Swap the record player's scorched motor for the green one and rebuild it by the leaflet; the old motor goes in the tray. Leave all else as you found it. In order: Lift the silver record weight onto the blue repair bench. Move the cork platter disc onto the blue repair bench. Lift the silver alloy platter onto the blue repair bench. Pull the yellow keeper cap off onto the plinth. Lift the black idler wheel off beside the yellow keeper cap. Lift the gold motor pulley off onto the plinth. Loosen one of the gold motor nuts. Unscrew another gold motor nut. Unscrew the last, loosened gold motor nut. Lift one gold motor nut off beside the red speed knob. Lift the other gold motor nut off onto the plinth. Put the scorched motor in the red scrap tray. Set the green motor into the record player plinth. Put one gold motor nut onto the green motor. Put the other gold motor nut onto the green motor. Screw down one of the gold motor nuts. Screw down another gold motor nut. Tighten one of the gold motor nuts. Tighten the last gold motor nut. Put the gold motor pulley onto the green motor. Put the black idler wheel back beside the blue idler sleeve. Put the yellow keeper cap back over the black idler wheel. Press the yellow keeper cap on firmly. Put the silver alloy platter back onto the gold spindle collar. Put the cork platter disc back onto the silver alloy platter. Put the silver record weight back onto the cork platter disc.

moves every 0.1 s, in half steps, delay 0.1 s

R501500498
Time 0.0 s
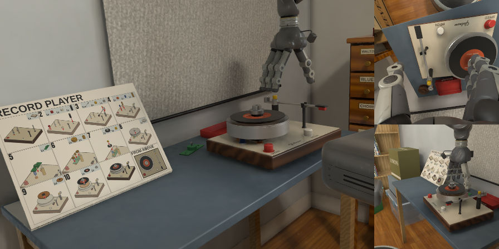C514 R582547542500600500411500454152t500408676i530590678m500590678r470590678e601444447

Ri500503499r500503499
Ri500513494r500513494
Ri500520490r500520490
Ri500527483r500527483
Ri500521485r500521485
Ri500514489r500514489
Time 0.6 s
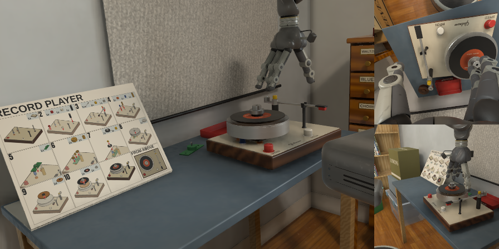C514 R582547542500600500411500454152t500407676i530614665m500590678r470614665e601444447

Ri500507494r500507494
hold
Rt500501500m500499500
R501500496t500509500m500491500
R501496496t500512500m500488500
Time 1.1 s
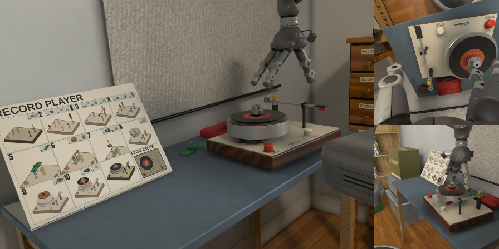C514 R582547542500600500411500454152t500410676i530624657m500587679r470624657e601444447

Rt500511499m500489499
Rt500509499m500490499
Rt500507500m500489500
Rt500507500m500488500
Rt500507500m500488500
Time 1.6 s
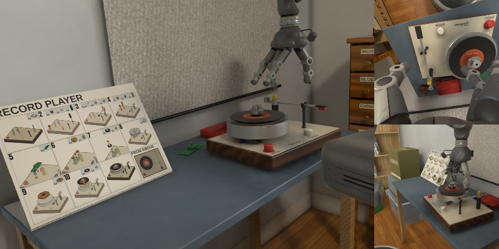C514 R582546542500600500411500454120t500425676i530625657m500568678r470625657e601444447

Rt500507500m500488500
Rt500508500m500488500
R499500496t500508499m500488500
R500500494t500509500m500488500
Rt500509500m500488500
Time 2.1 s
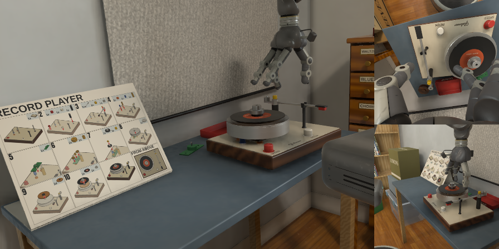C514 R582546542500600500411500454090t500436676i530625657m500549678r470625657e601444447

Rt500510500m500488500
R501502498t500510500m500488500
Rt500510500m500488500
Rt500510500m500495500
Rt500511500m500495500
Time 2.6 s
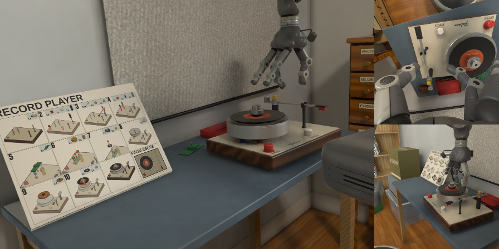C514 R582546542500600500411500454059t500451676i530625657m500533678r470625657e601444447

Rt500512500
Rt500512500 B505500494
Rt500512500 B516500479
R502502501t500504499i500499501m500492498r500499501 B529499461
Rt500515496i500494505m500475492r500494505 B537498450
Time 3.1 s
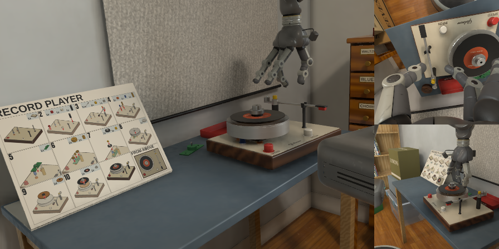C514 R588546549500600500409500459041t500465676i530624657m500528678r470624657e601444453

Rt500505499i500500501m500495499r500500501 B537498451
Rt500502501i500502499m500509503r500502499 B529499463
Rm500515504 B515499481
Rt500498501
R491512514
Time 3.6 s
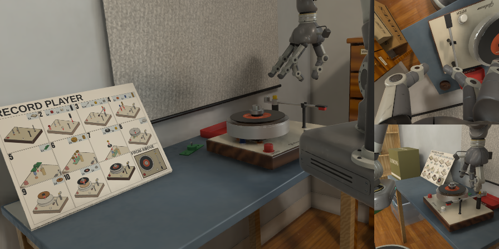C514 R601546561500600500405500470037t500469676i530623658m500529678r470623658e603445468

Ri500502498r500502498
hold
R500500500
hold
hold
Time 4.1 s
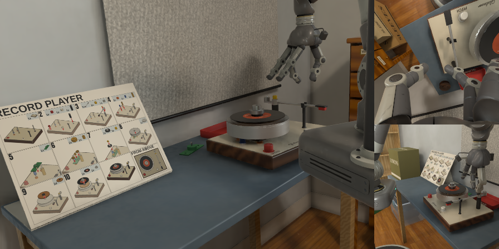C514 R601547562500600500405500470038t500468676i530623659m500530678r470623659e603446469

R488490492
R474480482
R450484467500504500500
R431498454499508502500
R419508446499508504500
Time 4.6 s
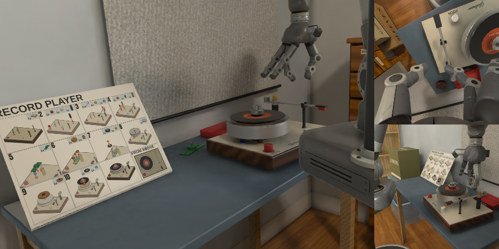C514 R588544554499600500404499474038t500468676i530623659m500530678r470623659e600443462

R417512441499510504500
R414514442499510504500
R413516441499508504500
R413516441499508504500
R416516443499510504500
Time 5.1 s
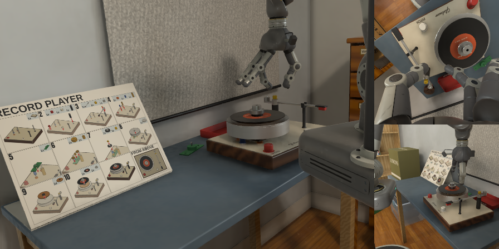C514 R566548539497600500402497481038t500468676i530623659m500530678r470623659e596439453

R426516451499510504500
R439518457499508504500
R454518469
R469518480
R484512490
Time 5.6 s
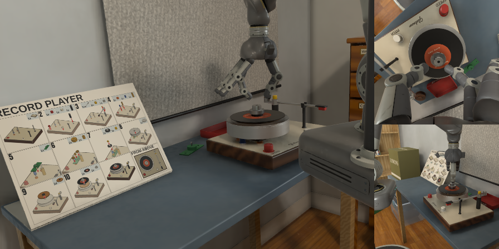C514 R551553529495600499401495487038t500468676i530623659m500530678r470623659e593439450

hold
hold
R502500501
hold
hold
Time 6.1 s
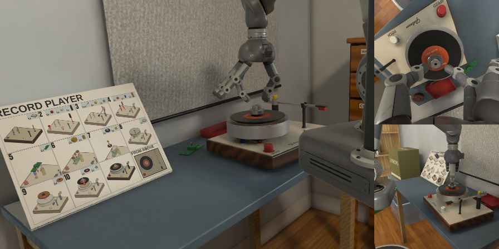C514 R550554529494600499401494487038t500468676i530623659m500530678r470623659e593439450

R499500502
hold
R501498503
hold
hold
hold
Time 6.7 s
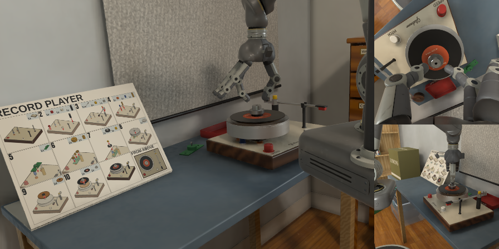C514 R551553529494600499401494487038t500468676i530623659m500530678r470623659e593439451

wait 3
R500512500
R499524497
R499530497
R501526498t500504500i500502498m500496500r500502498
R501516498t500505500
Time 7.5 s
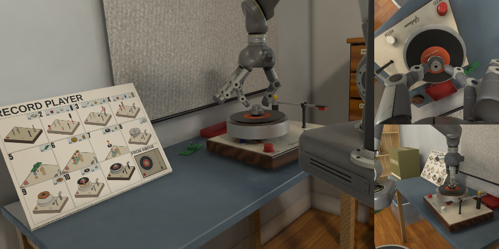C514 R551560529495600499401494487035t500470676i530623659m500528678r470623659e592440453

R500506500t500505500m500495500
Rt500505500m500495500
Rt500505500m500496500
Rt500505500m500501500
Rt500503499i500502498m500496499r500502498
Rt500509497i500499500m500484495r500499500
